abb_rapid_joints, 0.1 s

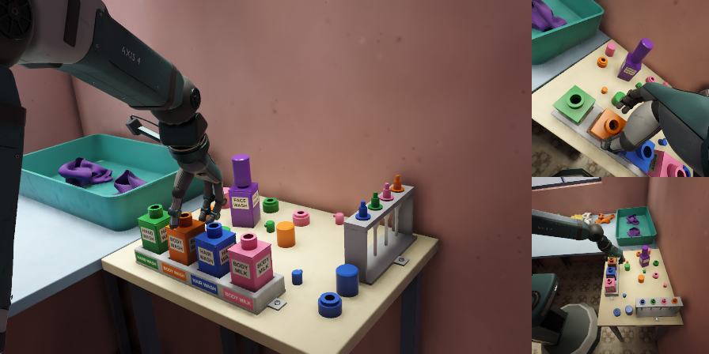R joints -23 16 103 40 25, 524 225 900, -31 14 -94, 95 3 -31, 62, tips 15 7 125, 24 84 125, 6 84 125. Torso joints 469. Base. Camera 8 -395 1269, 71 61 -35, 63 -78 -7
MoveAbsJ [-22.7,15.7,103.5,40.4,24.8], vmax, fine, tool0;
g_MoveTo 61.8;
Set_thumb [15.2,7.3,124.5];
Set_index [23.7,83.9,125.2];
Set_middle [5.9,84.4,125.4];
Set_torso [469.3];
Set_base [0.0,0.0,0.0];

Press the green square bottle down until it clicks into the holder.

MoveAbsJ [-22.8,15.5,103.2,40.8,24.8], vmax, fine, tool0;
g_MoveTo 60.6;
Set_thumb [15.1,8.6,124.6];
Set_index [23.7,84.3,125.2];
Set_middle [5.9,84.6,125.3];
Set_base [0.1,0.0,0.0];
